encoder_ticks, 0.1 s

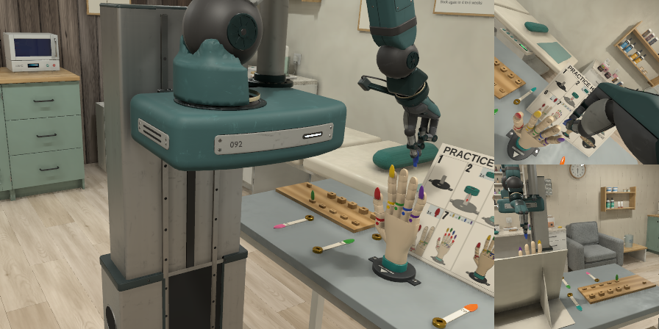R joints -91 32 126 -18 0, 40 505 304, 0 5 -100, -1 100 5, 0, tips 15 38 124, 17 52 126, 6 44 69. Torso joints 870. Base. Camera 701 -363 587, -80 52 -31, 53 84 5
1016,2415,3477,1848,2050,0,15,38,124,17,52,126,6,44,69,870,0,0,2048

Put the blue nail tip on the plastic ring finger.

1019,2422,3473,1848,2047,0,16,41,123,17,47,124,6,44,69,870,0,0,2048
